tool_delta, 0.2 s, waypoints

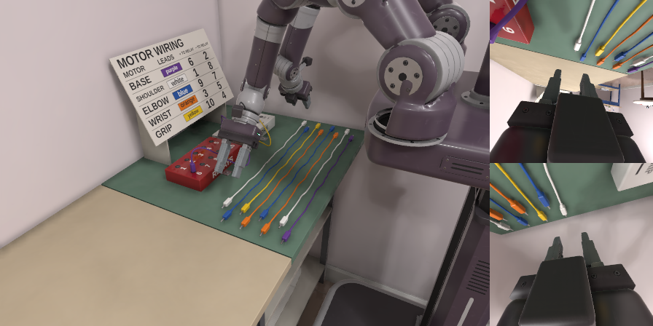R 178 469 1146, 32 74 59, -85 -6 52, 39. L -61 470 726, -34 74 -57, 88 4 -47, 39. Base. Camera 565, -2 53 85, 100 4 0

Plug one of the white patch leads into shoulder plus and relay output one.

R518494532501494494500 L523504526500494506500 B501500500
